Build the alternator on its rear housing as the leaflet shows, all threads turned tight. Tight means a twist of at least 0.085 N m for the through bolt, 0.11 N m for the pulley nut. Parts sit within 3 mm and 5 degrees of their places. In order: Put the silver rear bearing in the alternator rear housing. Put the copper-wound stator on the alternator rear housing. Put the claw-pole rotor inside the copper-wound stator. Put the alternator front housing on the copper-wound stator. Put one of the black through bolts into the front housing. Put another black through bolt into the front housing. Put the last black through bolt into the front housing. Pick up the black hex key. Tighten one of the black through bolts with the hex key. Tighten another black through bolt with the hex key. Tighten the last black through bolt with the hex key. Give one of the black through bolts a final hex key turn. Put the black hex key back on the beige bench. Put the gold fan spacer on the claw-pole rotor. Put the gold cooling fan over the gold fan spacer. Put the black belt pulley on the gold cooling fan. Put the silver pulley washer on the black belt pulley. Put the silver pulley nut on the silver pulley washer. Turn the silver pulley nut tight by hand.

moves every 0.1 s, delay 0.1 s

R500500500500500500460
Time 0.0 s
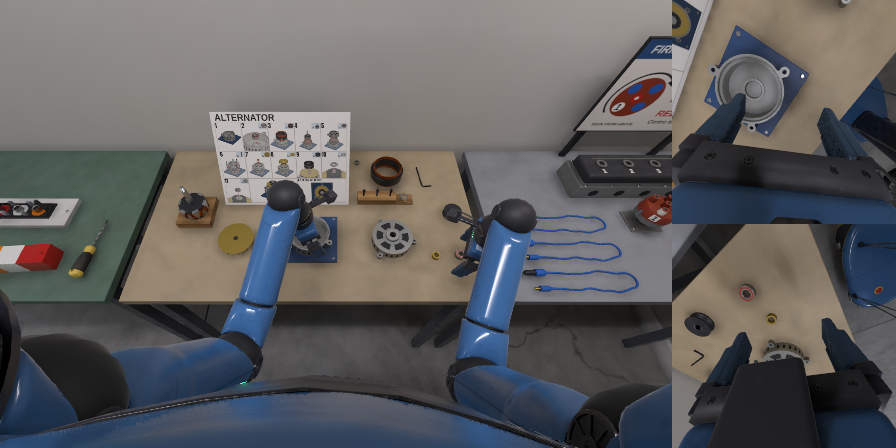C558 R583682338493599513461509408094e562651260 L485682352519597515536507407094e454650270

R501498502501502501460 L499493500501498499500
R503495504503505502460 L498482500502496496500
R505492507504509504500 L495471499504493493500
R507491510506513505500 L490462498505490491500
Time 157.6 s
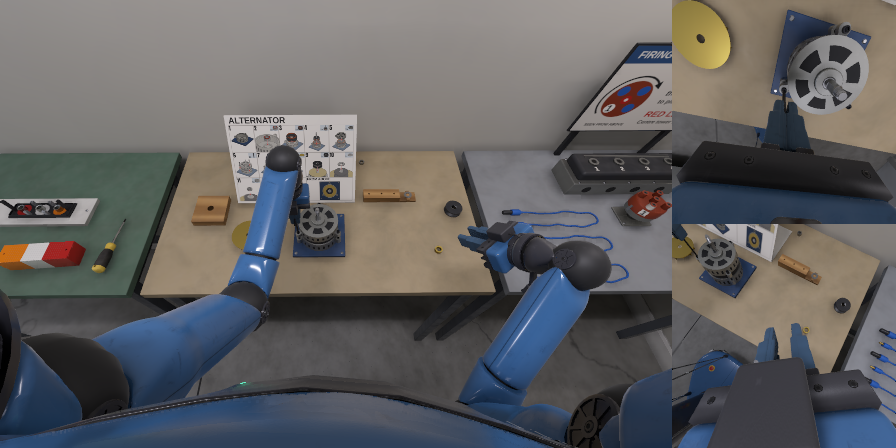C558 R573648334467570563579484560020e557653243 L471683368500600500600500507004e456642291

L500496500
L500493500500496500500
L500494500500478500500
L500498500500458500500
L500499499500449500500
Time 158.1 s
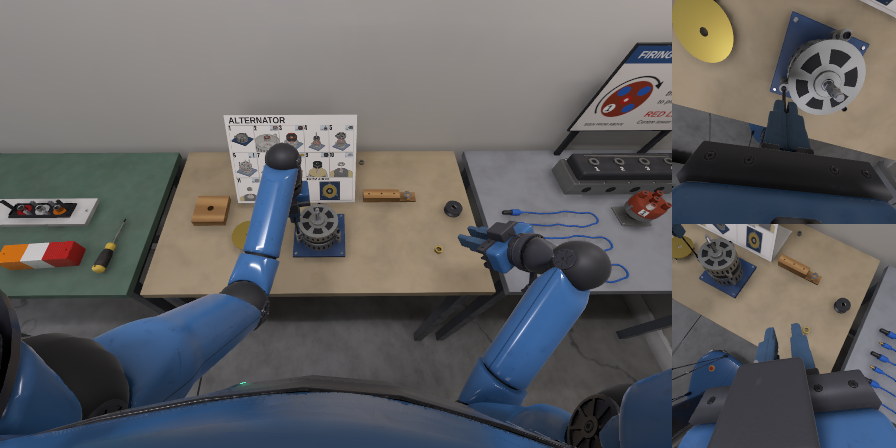C558 R573648334467570563579484560020e557653243 L471681368500600500598500522004e456641291

L500499499500448500500
L500500500500447500500
L500500500500447500500
L500500500500448500500
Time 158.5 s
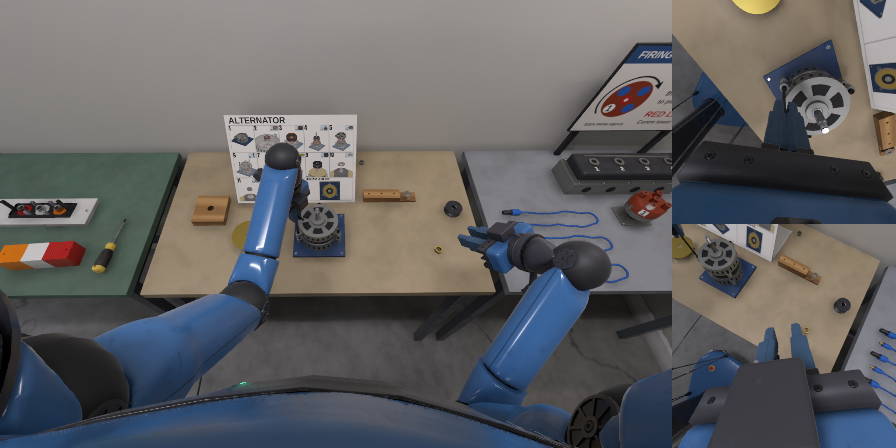C558 R573648334467570563579484560020e557653243 L471681368500600500552500585004e456641291

L500500500500448500500
L500499500500447500500
L500499500500447500500
L500500500500447499500
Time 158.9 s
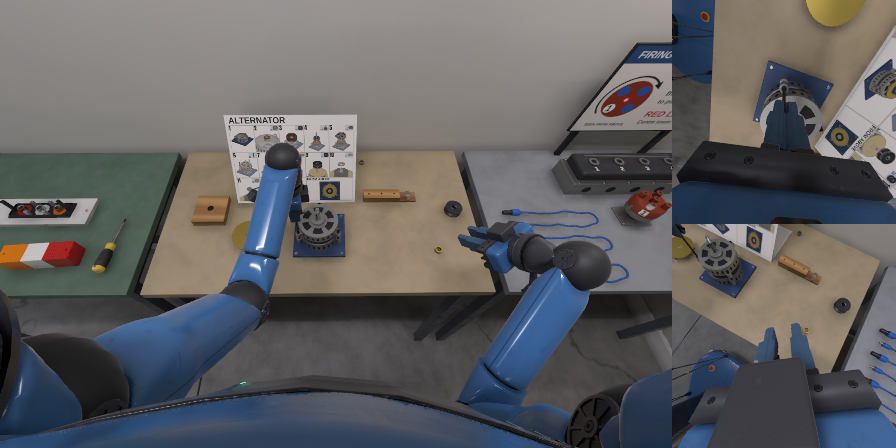C558 R573648334467570563579484560020e557653243 L471681368500600500474500597004e456641291

L500500499500447499500
L500499499500448500500
L500499500500448500500
L500500500500447500500
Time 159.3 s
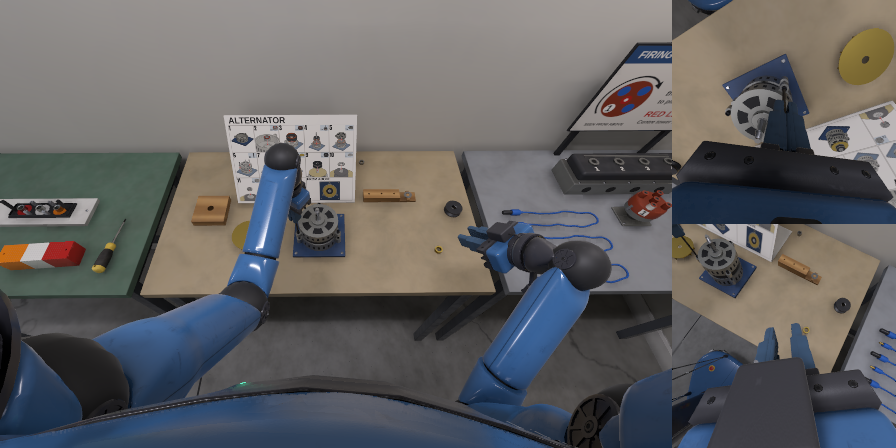C558 R573648334467570563579484560020e557653243 L471681368500600500412500548004e456641291

L500500500500447500500
L500500500500447499500
L500499500500448499500
L500499500500448500500
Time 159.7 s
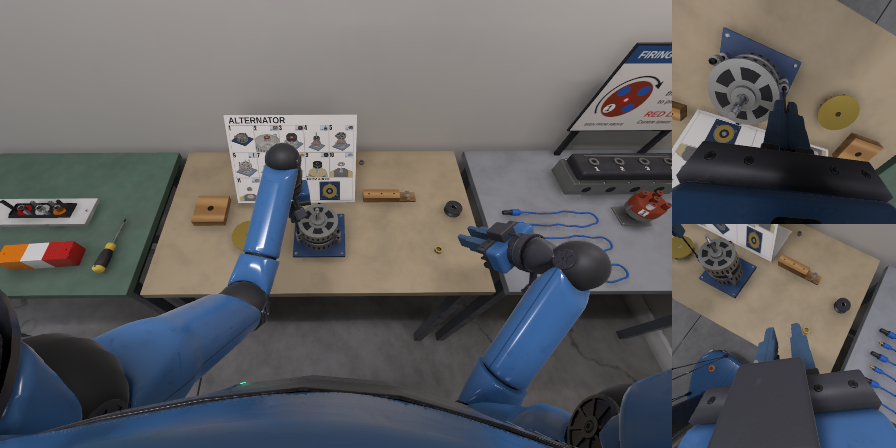C558 R573648334467570563579484560020e557653243 L471681368501600501409501459004e456641291

L500500500500447500500
L500500500500447500500
L500500500500447499500
L500499500500448499500
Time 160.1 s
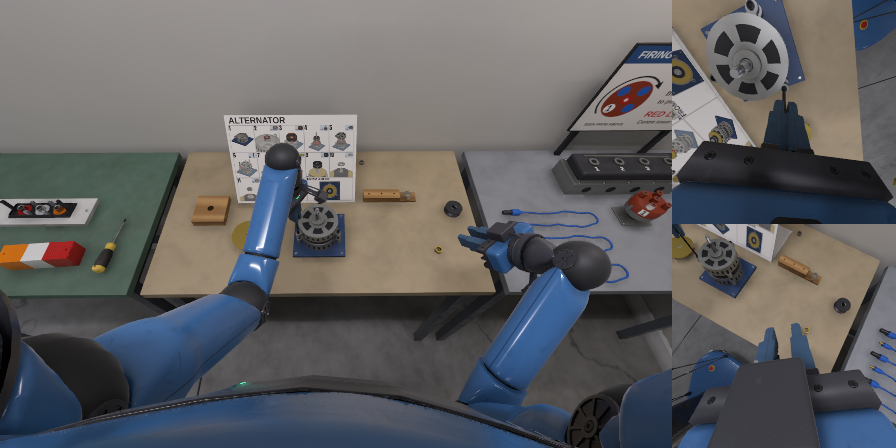C558 R573648334467570563579484560020e557653243 L471681368500600500457500410004e456641291

L500500499500448500500
L500500499500447500500
L500500500500451500500
L500501500500470500500
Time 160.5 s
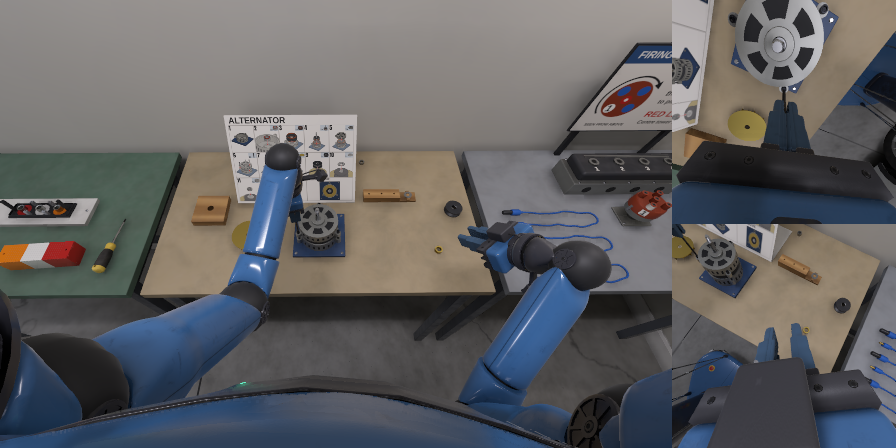C558 R573648334467570563579484560020e557653243 L471681368500600501536501407004e456642291

L500503500500490500500
L500505500
L500504500500503500500
L500502500500521500500
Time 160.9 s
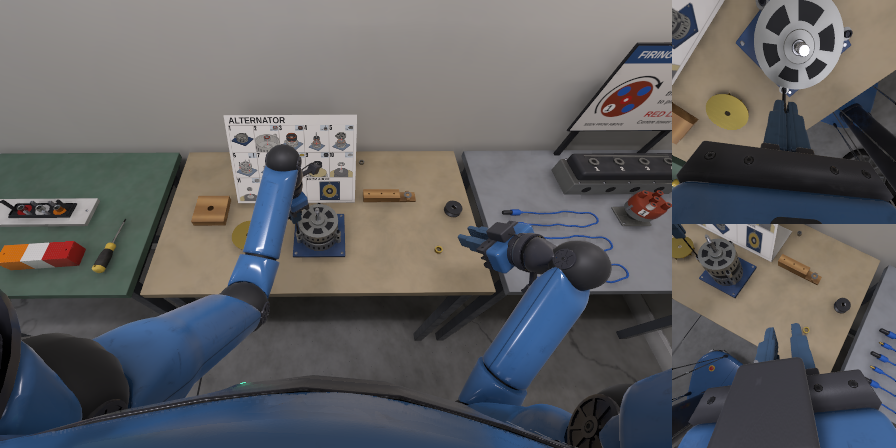C558 R573648334467570563579484560020e557653243 L471683368500600500559500420004e456642291

L500501501500541500500
L500501501500549500500
L499501501500550500500
L499502500500550500500
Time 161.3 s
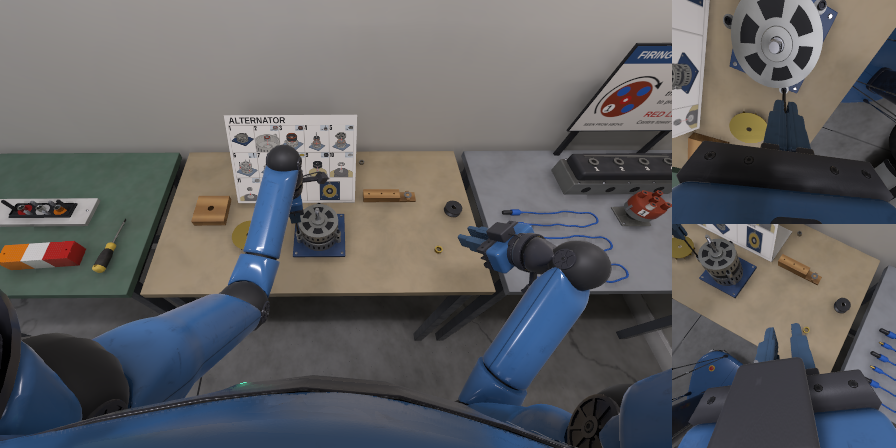C558 R573648334467570563579484560020e557653243 L471683368500600500513500401004e456641292

L499502499501550500500
L499502499501550500500
L499502499500550500500
L500502499500551500500
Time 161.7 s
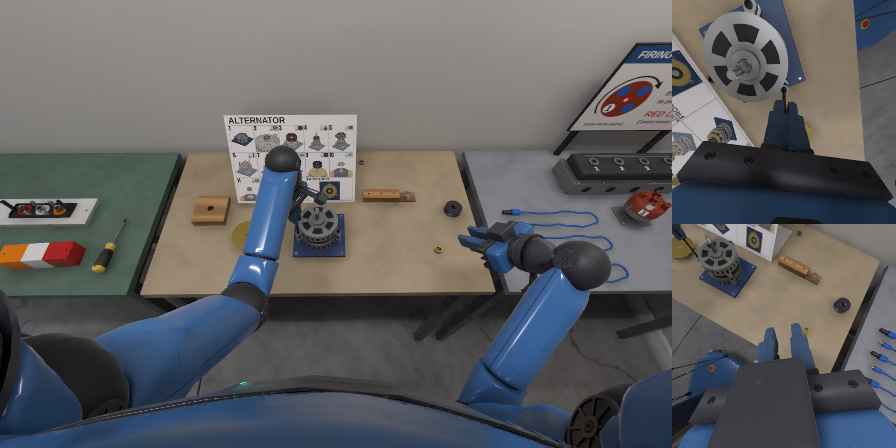C558 R573648334467570563579484560020e557653243 L471683368500600501440501420004e456642291

L501502499500551501500
L502502499499550501500
L502502499499550500500
L501502500499550500500
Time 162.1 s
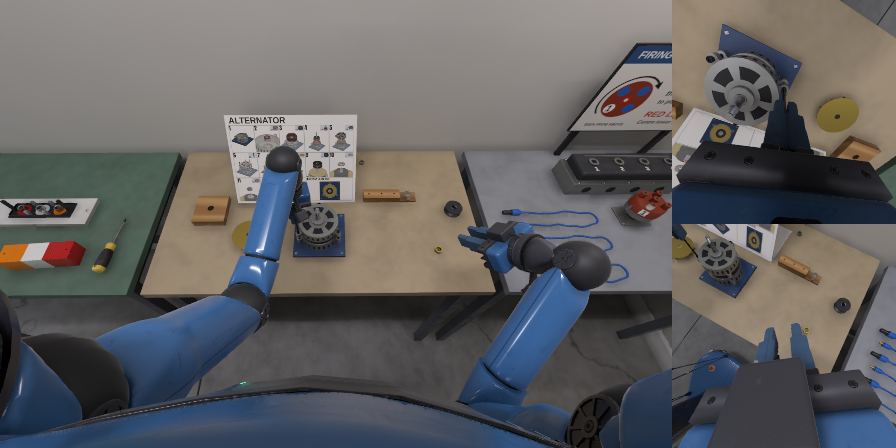C558 R573648334467570563579484560020e557653243 L471683368500600501401500485004e456642291

L501502500499550500500
L501502501500551499500
L500502501500547499500
L500502501500529499500
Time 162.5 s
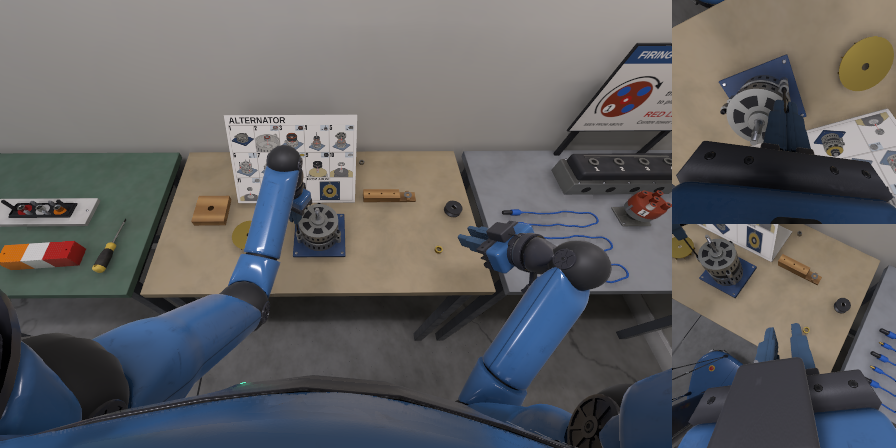C558 R573648334467570563579484560020e557653243 L471683368500600500419500558004e456641292

hold
hold
hold
L500501500501511500500
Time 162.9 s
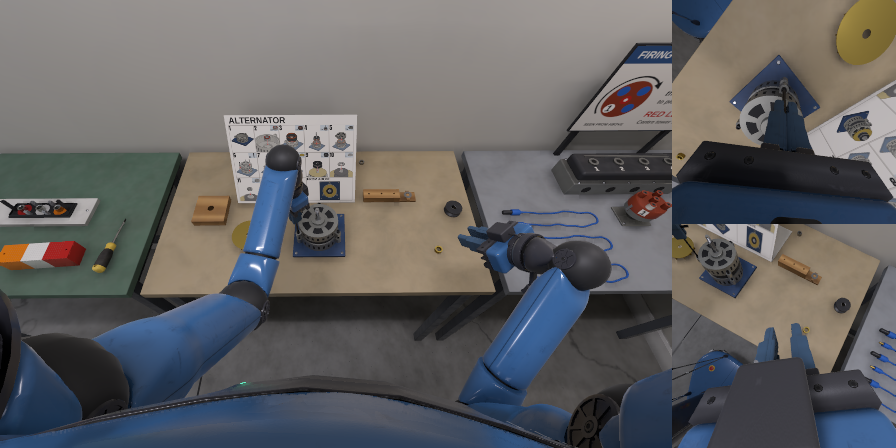C558 R573648334467570563579484560020e557653243 L471683368500600500436500577004e456641292

L500502500501522500500
L500502500500525500500
L500502499500525500500
L500502499500525500500
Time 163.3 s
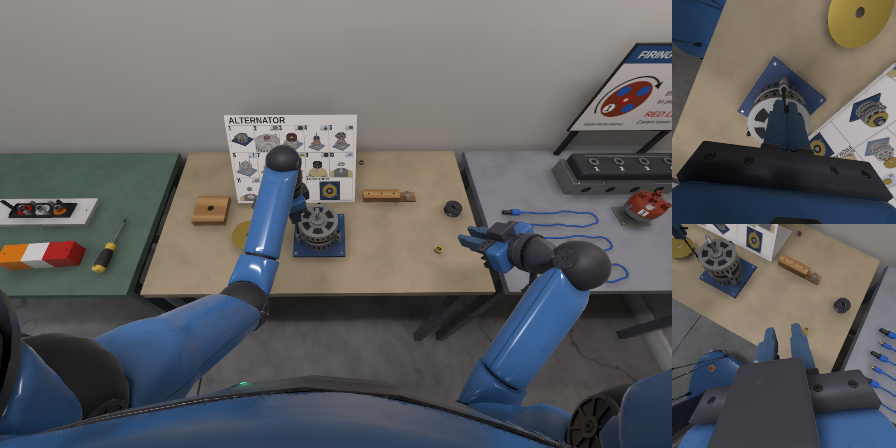C558 R573648334467570563579484560020e557653243 L471683368500600500463500593004e456642291

L500502500500525500500
L500502500500525500500
L500502500500525500500
L500502500500525500500
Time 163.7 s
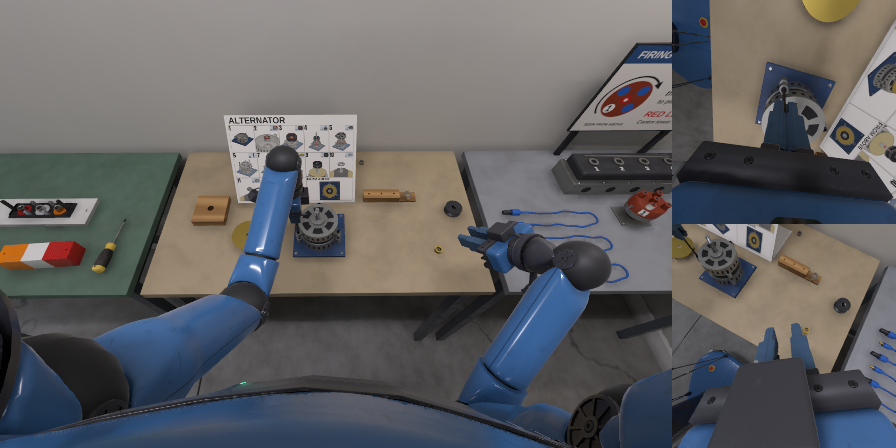C558 R573648334467570563579484560020e557653243 L471683368500600500495500600004e456642291

L500502500500525500500
L500501500500525500500
L500501500500526500500
L500501500500526500500
